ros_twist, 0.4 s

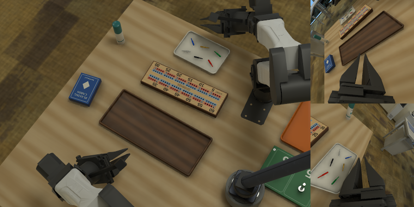R 295 -397 876, 84 -8 -54, 34 -71 61, 13. L 316 60 868, -13 -81 -57, -61 51 -60, 13. Camera -51 372 2055, 27 -36 -89, -89 -45 -9

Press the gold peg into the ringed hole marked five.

right_twist: {linear: {x: 0.009, y: 0.065, z: -0.060}, angular: {x: -1.11, y: 0.48, z: 1.14}}
right_gripper: {position: 0.013}
left_twist: {linear: {x: 0.052, y: -0.190, z: 0.006}, angular: {x: -0.01, y: -1.08, z: -0.55}}
left_gripper: {position: 0.013}
